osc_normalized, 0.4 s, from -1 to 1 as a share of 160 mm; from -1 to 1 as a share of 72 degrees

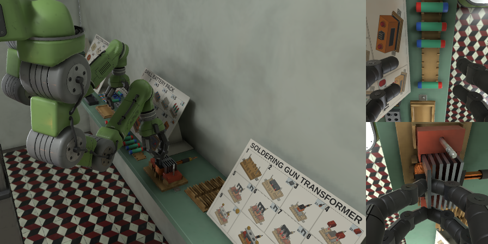R 441 -23 104, 15 -28 -95, 99 3 14, 0, tips 19 -4 146, 18 9 146, -18 5 145, -18 -5 145. L 442 369 154, 0 0 -100, -100 1 0, 66, tips 18 41 146, 18 -41 146, -18 -41 146, -18 41 147. Base. Camera -44 -915 787, 49 74 -47, 85 -52 6

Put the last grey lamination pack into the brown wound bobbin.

[0.003, -0.037, -0.027, 0.102, 0.005, 0.003, 1.00, 0.000, 0.000, 0.000, 0.000, 0.000, 0.000, 0.000, 0.000, 0.000, 0.000, 0.000, 0.000, 0.000, -0.002, 0.001, 0.000, 0.000, 0.000, -0.05, 0.000, 0.000, 0.000, 0.000, 0.000, 0.000, 0.000, 0.000, 0.000, 0.000, 0.000, 0.000, 0.000, 0.000, 0.000]
